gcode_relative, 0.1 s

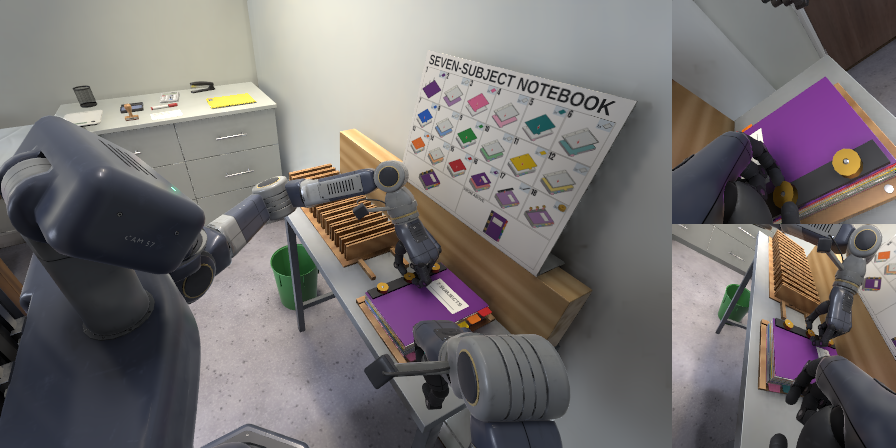R 369 -147 115, 0 0 -100, 46 89 0, 19, tips 17 24 106, 17 70 108, 6 44 74, -10 41 66, -21 39 60. L 526 72 43, -1 0 -100, -8 100 0, 9, tips 20 -29 107, 18 -63 108, 6 -45 63, -10 -42 56, -22 -42 51. Base. Camera 133 -320 594, 37 71 -60, 88 -47 -1

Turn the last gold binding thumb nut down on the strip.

T1 G91 G1 X0.0 Y0.0 Z0.0 A0.0 B0.0 C0.0 S18.4
T2 G91 G1 X-0.2 Y-0.6 Z0.0 A0.0 B0.1 C-12.0 S0.0
